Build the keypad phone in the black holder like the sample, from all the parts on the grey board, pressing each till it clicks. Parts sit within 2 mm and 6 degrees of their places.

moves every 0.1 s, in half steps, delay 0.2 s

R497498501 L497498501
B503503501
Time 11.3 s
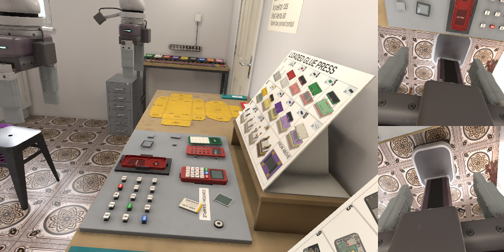C523 R434543360500600500492500400094e401426354 L464539433499600500492500400094e418430437

B511512504
B521524508
B530534511
B536540513
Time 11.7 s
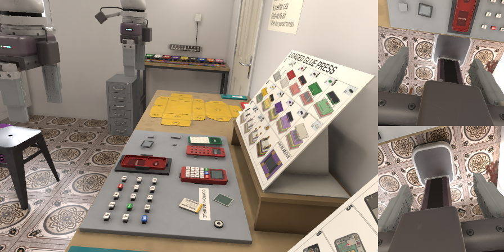C523 R438543364501600501493501400094e407426359 L467539438500600501493501400094e423430442

L509504508 B537542513
B534539513
B528532510
B519521507
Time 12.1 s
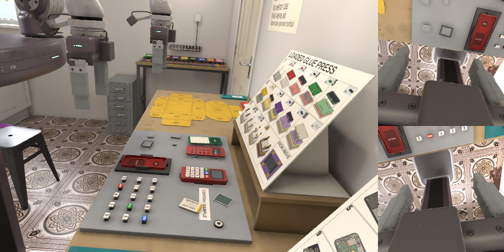C523 R458544386499600500497500400094e424426377 L484540461498600500497500400094e438430461

B509510503
hold
hold
R499500497
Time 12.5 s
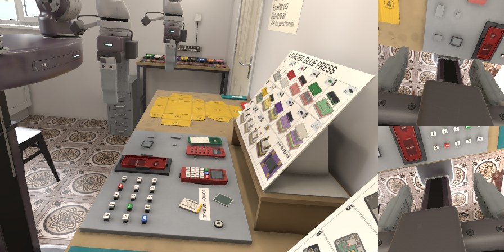C523 R463543392500600500499500400094e430426383 L488539467499600500498500400094e442429467

hold
hold
hold
hold
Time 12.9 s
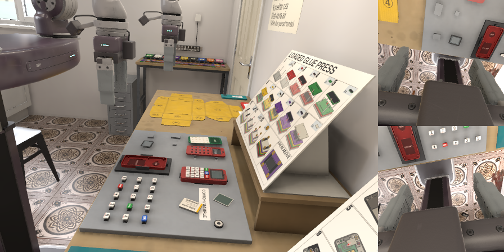C523 R463543392500600500499500400094e430426383 L488539467499600500498500400094e442430467

hold
hold
R517506490500500500460 L511512498500500500476
R538516480500500500460 L528530497500498500500
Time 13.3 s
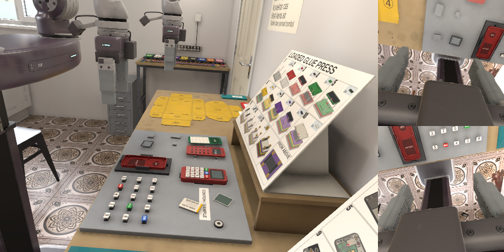C523 R463543391500600500499500400089e430426383 L488539467499600500498500400094e442430468

R559524470500500500461 L544548496500496500500
R572530465 L552558494501496498500
R579534459 L558566493499496497500
R580534457 L558566493499496497500
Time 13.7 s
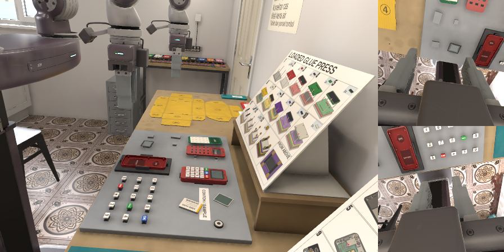C523 R475548386499600500499500400034e440432381 L496549466499600500500500400070e452438467

R578532456 L557564495499494497500
R581532456 L555562494
R581534456 L545552494499496497500
R580534457 L534538496
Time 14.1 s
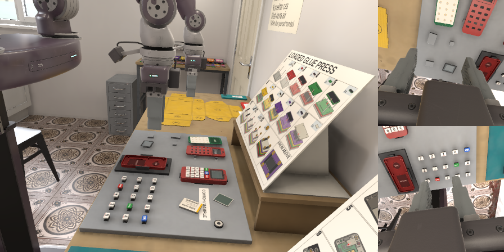C523 R495557376499600500499500400034e453442375 L510565465499600500504500400070e464453466

R581532459 L517520497
R582532457 L504506498
R580534457
R576532460
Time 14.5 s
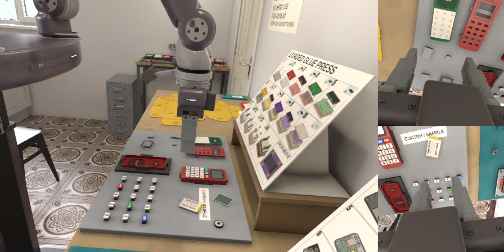C523 R513564367499600500499500400034e464456370 L514569464500600500505500400070e467459466

R566526467
R548520475
R526510486
hold
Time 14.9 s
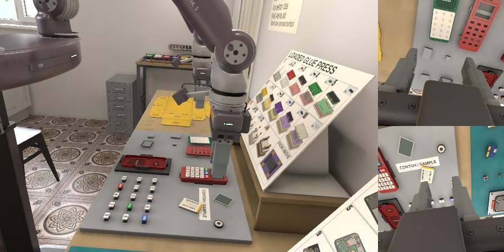C523 R526570360499600500499500400034e470470366 L514569464500600500505500400070e467459466

hold
hold
hold
R500498500
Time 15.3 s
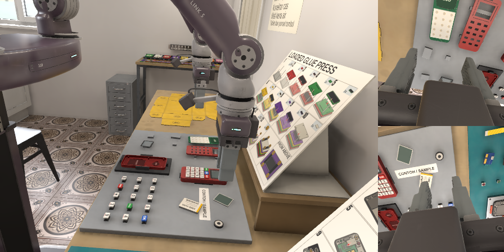C523 R526569360500600500499500400034e471471366 L514569464500600500505500400070e467459466

hold
L497496501
hold
hold
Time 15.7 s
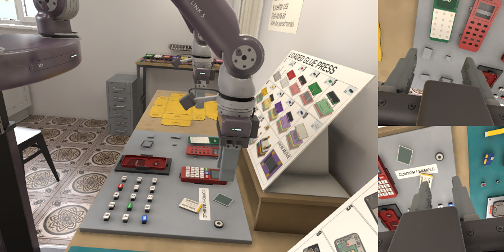C523 R526570360500600500499500400034e471471366 L514569464500600500505500400070e467459466

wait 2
R497502501 L499502502
R497512501e503516499 L497512501e503518499
R497526501e503532499 L497526501e503532499
R497540501e503544499 L497540501e504544501
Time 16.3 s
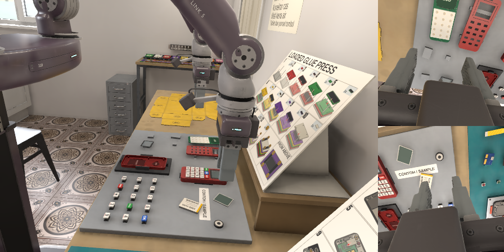C523 R526571360500600500499500400034e471472366 L514570464500600500505500400070e468460466

R498544499e503548499 L499544502e504546501
R497540501e503546499 L499540502e504544501
R497536501e500542500 L497536501e503542499
R497536501e502542501 L496536499e503542499
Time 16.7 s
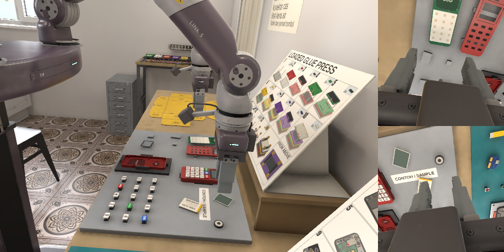C523 R526580360500600500499500400034e471481366 L514579464500600500505500400070e468469466

R497534501e502542501 L497534501e503540499
R499532502e500538500 L498532499e503538499
R499530502e500536500 L497530501e500538500
R497534501e500540500 L497534501e500540500
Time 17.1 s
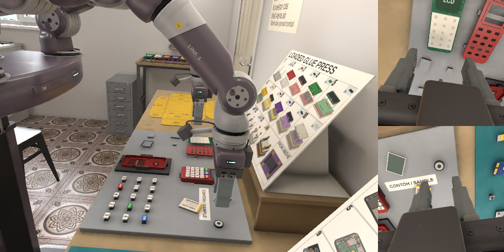C523 R526587360500600500499500400034e471489366 L514586464500600500505500400070e468477466

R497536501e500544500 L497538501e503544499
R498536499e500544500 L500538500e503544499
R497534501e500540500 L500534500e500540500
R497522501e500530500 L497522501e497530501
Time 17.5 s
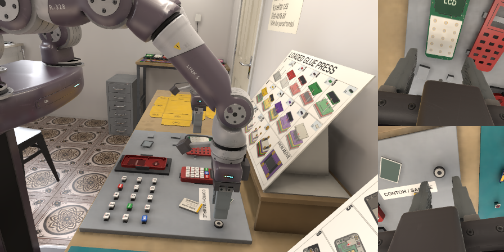C523 R526596360500600500499500400034e471497366 L514595464500600500505500400070e468485466

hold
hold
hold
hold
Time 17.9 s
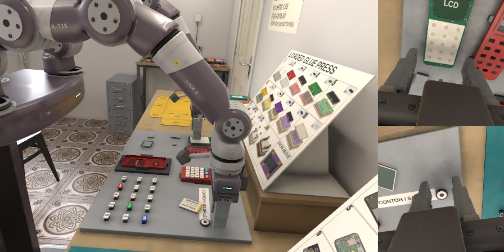C523 R526599360500600500499500400034e471500366 L514598464500600500505500400070e467488466

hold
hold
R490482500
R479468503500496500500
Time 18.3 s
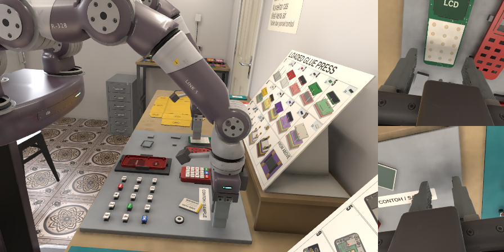C523 R526599360500600500499500400034e471501366 L514598464500600500505500400070e467489466

R468470505500478500500
R458484505500456500500
R456494504500442500500
R459498504500436500500
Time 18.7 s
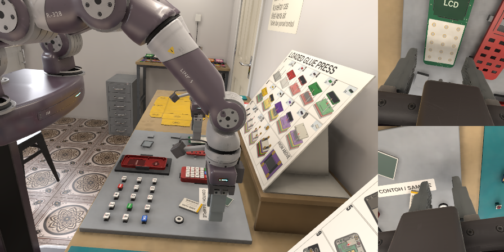C523 R520594361500600500515500401034e468492366 L514598464500600500505500400070e467489466

R461504505500434500500
R463512504500436500500
R473520504500452500500
R484526502499472502500
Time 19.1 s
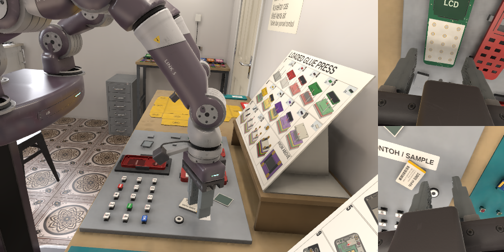C523 R512596362501600500559500419034e465488366 L514598464500600500505500400070e467489466

R493518500499488502500
R497506501500496500500
hold
hold
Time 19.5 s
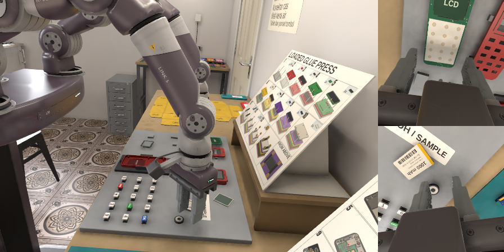C523 R510600362500600500570500428034e465490366 L514598464500600500505500400070e467489466

hold
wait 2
R497496501
hold
hold
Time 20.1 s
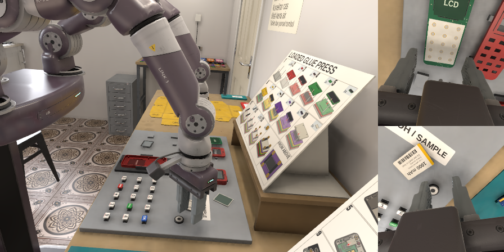C523 R510599362500600500569500428034e465489366 L514598464500600500505500400070e467489466

hold
R492484502500506500500
R483474503500512500500
R473488504500512500500
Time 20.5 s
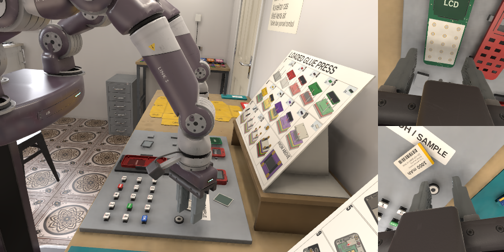C523 R510598362500600500568500427034e465488366 L514598464500600500505500400070e467489466

R469508503500510500500
R479510503
hold
hold
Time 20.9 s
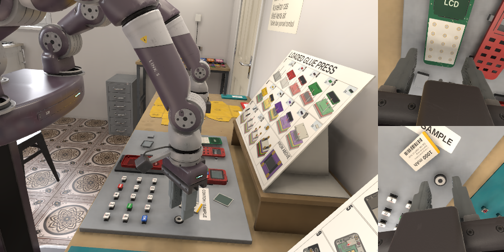C523 R505598362500600500563500422034e463486367 L514598464500600500505500400070e467489466

hold
R497508501
R497520498
R497524498
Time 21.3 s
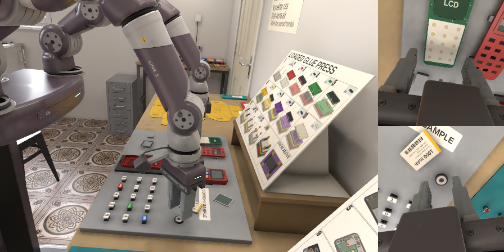C523 R505599363500600500563500422034e463486367 L514598464500600500505500400070e467489466

R498520499
R499512502
R499506502
hold
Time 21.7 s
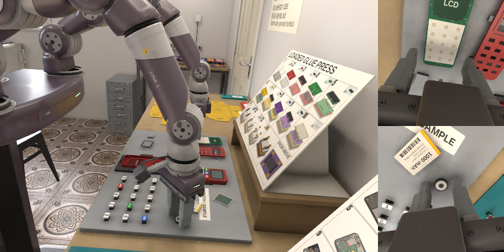C523 R505603362500600500563500422034e465490366 L514598464500600500505500400070e467489466

hold
R497498501500500500484
hold
hold
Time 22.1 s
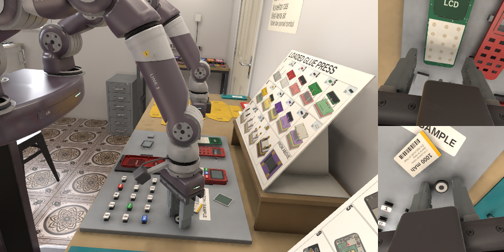C523 R505604362500600500563500422021e465490366 L514598464500600500505500400070e467489466

hold
R498494499
R499474502
R496454509500504500500
R484450538500516500500
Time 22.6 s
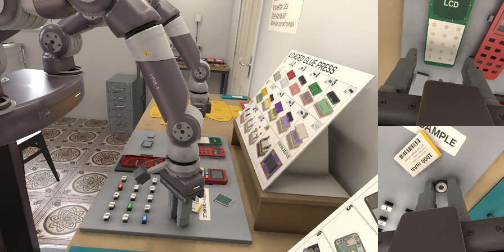C523 R504603362500600500563500422021e464488366 L514598464500600500505500400070e467489466

R472462570500528500500
R464478592500534500500
R460492601500536500500
R459498603502538501500
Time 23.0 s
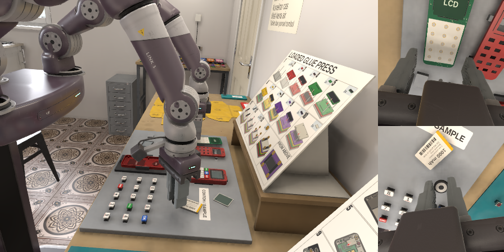C523 R500594375501600500548499412021e460480375 L514598464500600500505500400070e467489466

R459500603502536501500
R459500603502536501500
R459500603502536501500
R459500600502534501500
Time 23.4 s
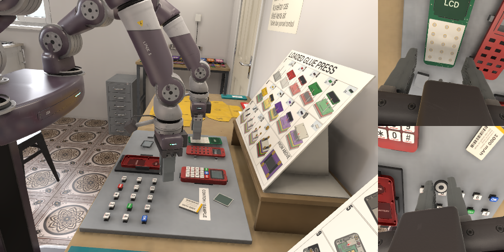C523 R492594394500600499526499404021e456478389 L514598464500600500505500400070e467489466

R464504592502532501500
R473518564503524499500
R484528535503514499500
R491522513
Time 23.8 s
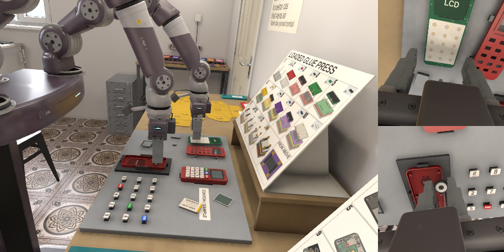C523 R485595414500600499502499400021e452479400 L514598464500600500505500400070e467489466

hold
R497500501500500500500
hold
hold
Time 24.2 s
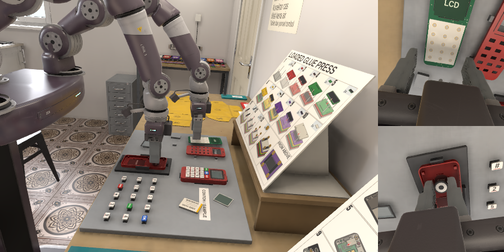C523 R483599417500600500498500400021e453481402 L514598464500600500505500400070e468489466

R501504498
R505510496
R502510497
R499508497
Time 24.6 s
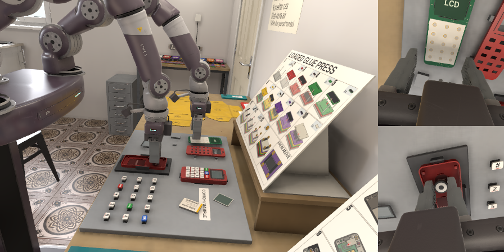C523 R484599417500600500498500400021e454482402 L514598464500600500505500400070e468489466

hold
R498502499500498500506
hold
hold
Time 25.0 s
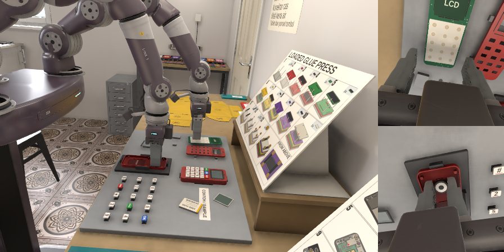C523 R484601417500600500498500400027e454483402 L514598464500600500505500400070e467489466

R498492499
R498486499
R497488501
hold
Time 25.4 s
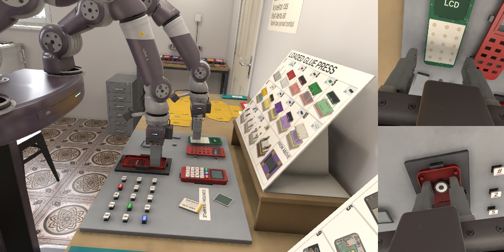C523 R484600417500600500499500400027e454482402 L514598464500600500505500400070e468489466

hold
hold
R498498499500500500473
L498498499
hold
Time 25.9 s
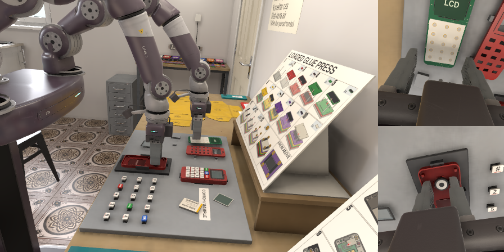C523 R484600417500600500499500400021e454482402 L514598464500600500505500400070e468489466

hold
R498504499
R499510497
R499514497
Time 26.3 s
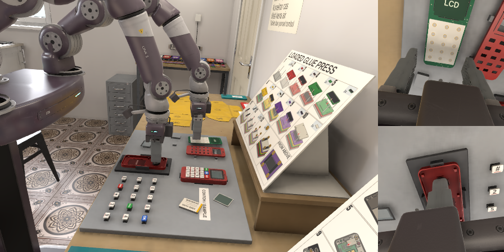C523 R484600417500600500499500400000e454482402 L514598464500600500505500400070e468489466

R498516499
R498518499
hold
hold
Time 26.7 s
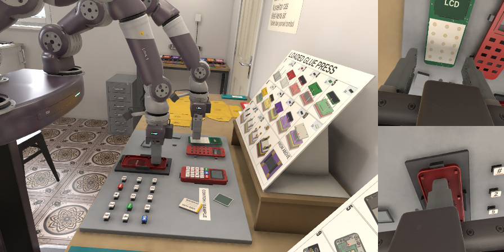C523 R484601417500600500499500400000e455484402 L513598464500600500505500400070e468489466

hold
hold
R499496497
R502476494500498500500
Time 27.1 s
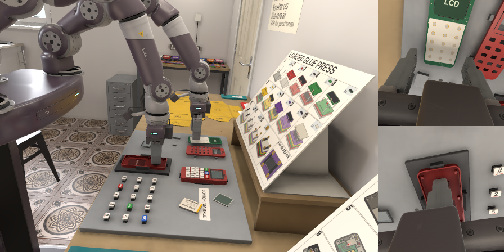C523 R484601417500600500499500400000e455484402 L514598464500600500505500400070e468489466

R515458474501480498500
R527452450501458498540
R537470431500444500540
R547488421500438500540
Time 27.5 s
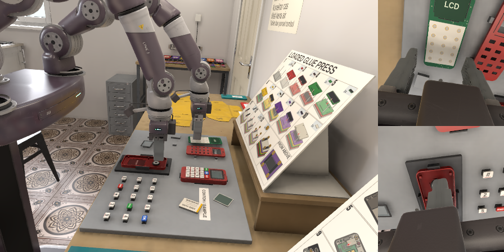C523 R488594412500600500514500401013e453478397 L514598465500600500505500400070e468489466

R551498414498436499522
R551500414498436499500
R551500414498436499500
R550500416498436499500
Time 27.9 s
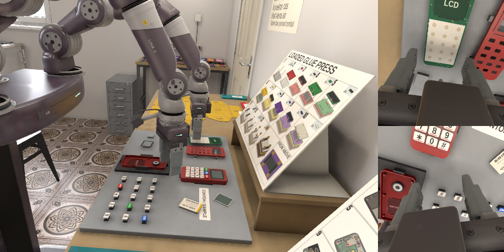C523 R499593395500600501557501418062e458480386 L514598464500600500505500400070e468489466

R546502418498438499500
R543510426498444499500
R529522450498462499500
R513530477498478499500
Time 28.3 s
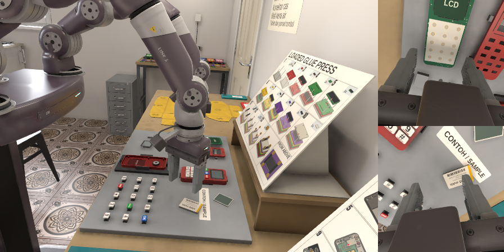C523 R510594376500600501589501454062e463485376 L514598464500600500505500400070e467489466

R503520492
hold
R497498501
hold
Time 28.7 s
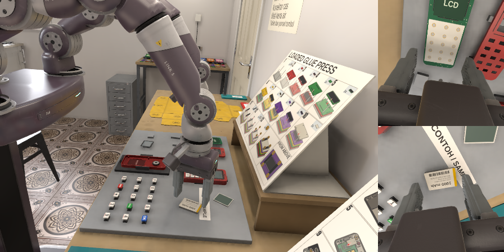C523 R511598374500600500592500460062e465489374 L514598464500600500505500400070e467489466

R499500502
R499510502
R499520502500498500500
R499524502
R499520502
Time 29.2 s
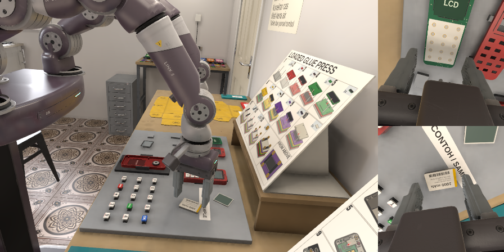C523 R511600375500600500592500460062e466491374 L514598464500600500505500400070e467489466

R497514501
hold
R498500499
R498498499500500500485
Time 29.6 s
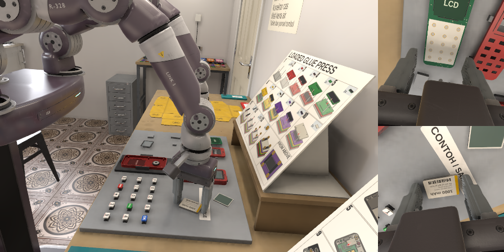C523 R511604375500600500592500460062e467493374 L514598464500600500505500400070e467489466

hold
hold
hold
R499494502498500499496
